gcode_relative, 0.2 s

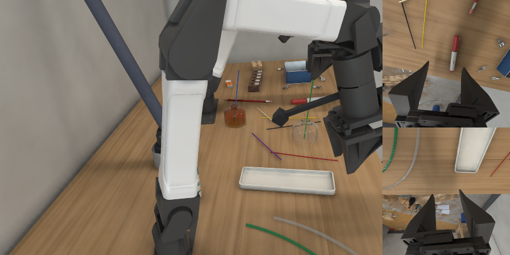R 374 -176 910, 24 -1 -97, -13 99 -4, 57. L 396 296 913, -2 -5 -100, 4 100 -5, 75. Camera 213 -719 1276, -18 87 -46, 98 14 -13

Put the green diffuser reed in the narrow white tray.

T1 G91 G1 X-7.9 Y42.0 Z-2.6 A-0.4 B-6.3 C1.9 S53.0
